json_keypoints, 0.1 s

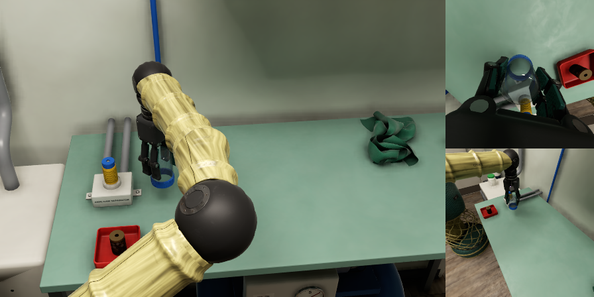R 747 -130 1029, 0 0 -100, -100 8 0, 54. Camera -5 -762 1824, 68 41 -61, 52 -86 0
{"arm": {"points": [746.2, -130.0, 1149.5, 783.5, -132.8, 1029.6, 709.9, -126.9, 1029.3]}}

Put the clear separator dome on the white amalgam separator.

{"arm": {"points": [746.7, -128.6, 1185.4, 776.8, -117.8, 1065.4, 716.6, -139.7, 1065.4]}}
